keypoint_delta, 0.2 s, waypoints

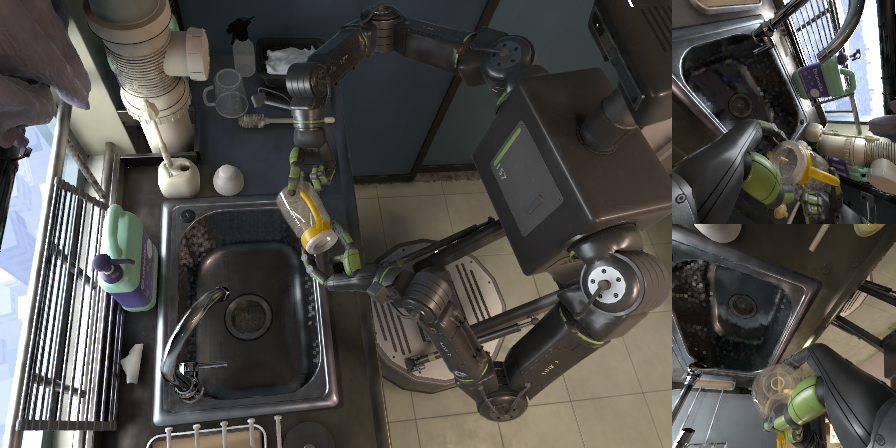R 15 827 454, -13 14 -98, 34 94 9, 72, tips 14 0 126, 23 89 129, 6 84 126, -10 43 56, -22 41 51. L 60 816 364, -47 7 88, 59 -71 38, 57, tips 17 -11 124, 24 -84 125, 6 -83 125, -10 -43 56, -22 -41 51. Base. Camera 1015, 9 89 44, 99 -10 0

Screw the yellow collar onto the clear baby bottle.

R501500498505514502495486500t500529500i499494501m499477494r500499500l501499501 L499502501510535501497461503t501461490i498522497m500520495r500500500l500500500 B500500500
